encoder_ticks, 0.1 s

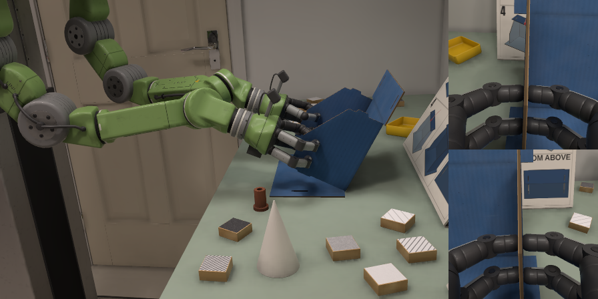R joints -13 -19 43 71 -15 -36 126, 655 -115 87, 92 0 -40, 0 -100 0, 0, tips 18 -9 127, 18 6 127, -18 6 126, -18 -9 128. L joints -18 -17 43 70 -22 -39 135, 656 90 88, 92 1 -39, 1 -100 0, 0, tips 18 9 127, 18 -6 127, -18 -6 126, -18 9 128. Torso joints 707. Base. Camera 673 -981 397, -22 92 -32, 97 20 -9
1895,1828,2542,2857,1879,1637,3478,0,18,-9,127,18,6,127,-18,6,126,-18,-9,128,1845,1850,2535,2839,1797,1608,3585,0,18,9,127,18,-6,127,-18,-6,126,-18,9,128,707,0,0,2048

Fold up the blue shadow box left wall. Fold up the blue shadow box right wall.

1892,1824,2511,2859,1829,1687,3500,0,18,-1,122,18,-12,112,-18,-9,116,-18,11,112,1841,1845,2503,2846,1740,1651,3618,0,18,0,121,18,10,114,-18,9,117,-18,-9,114,707,0,0,2048
